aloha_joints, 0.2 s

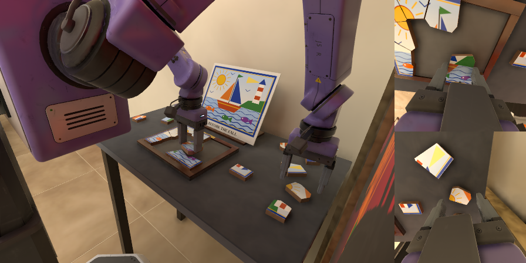R joints 146 31 -18 111 -20 -33 -6, 413 -439 846, 0 0 -100, 12 -99 0, 75. L joints 120 -16 54 95 -41 -57 102, 344 -121 850, 0 0 -100, -4 -100 0, 58. Torso joints 731. Base. Camera -75 -531 1179, 66 60 -44, 68 -73 2
[2.092, -0.287, 0.949, 1.659, -0.708, -0.995, 1.774, 0.61, 2.551, 0.534, -0.312, 1.941, -0.345, -0.584, -0.097, 0.80, 0.731, 0.000, 0.000, 0.000]

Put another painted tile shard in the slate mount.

[2.065, -0.279, 0.953, 1.652, -0.737, -1.007, 1.789, 0.55, 2.530, 0.536, -0.305, 1.937, -0.351, -0.568, -0.098, 0.79, 0.731, 0.000, 0.000, 0.000]
